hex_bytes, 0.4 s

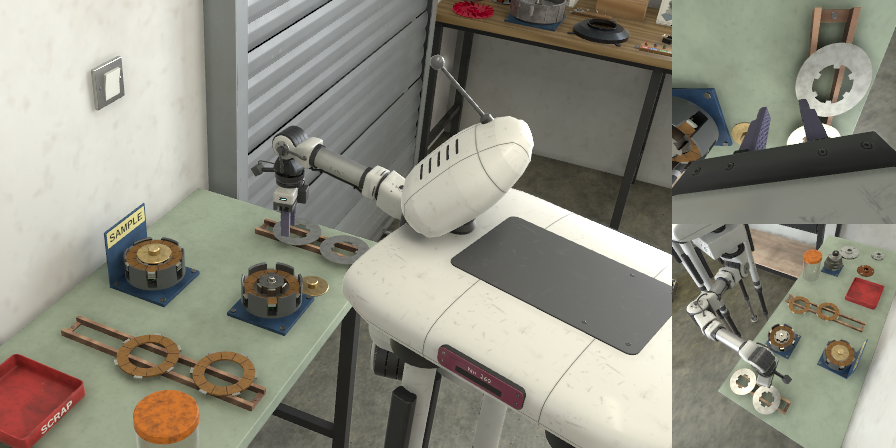R -53 1119 1701, 0 100 -2, 21 2 98, 41. Base. Camera 1202, 3 55 84, 100 -6 0

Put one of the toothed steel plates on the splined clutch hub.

7FF94184A7FF7EB7AEA16800800800
